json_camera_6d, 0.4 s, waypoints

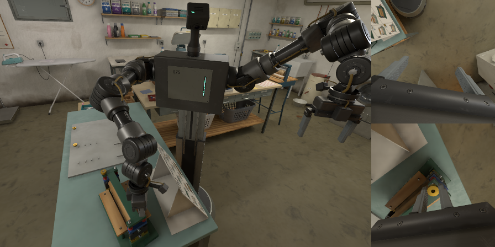R -164 325 684, -5 85 52, 14 52 -84, 25. L 433 38 578, -5 85 52, 98 14 -14, 110. Base. Camera 1668, 5 -85 -52
{"right": {"position": [-0.164, 0.325, 0.684], "rotation": [0.989, -0.032, 0.142, 0.138, 0.520, -0.843], "gripper": 0.025}, "left": {"position": [0.433, 0.038, 0.578], "rotation": [0.197, -0.502, 0.842, 0.979, 0.141, -0.144], "gripper": 0.110}, "base": [0.000, 0.000, 0.000]}

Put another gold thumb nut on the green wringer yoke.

{"right": {"position": [-0.164, 0.328, 0.687], "rotation": [0.989, -0.032, 0.142, 0.138, 0.521, -0.843], "gripper": 0.012}, "left": {"position": [0.433, 0.038, 0.578], "rotation": [0.197, -0.502, 0.842, 0.979, 0.142, -0.144], "gripper": 0.110}, "base": [0.000, 0.000, 0.000]}
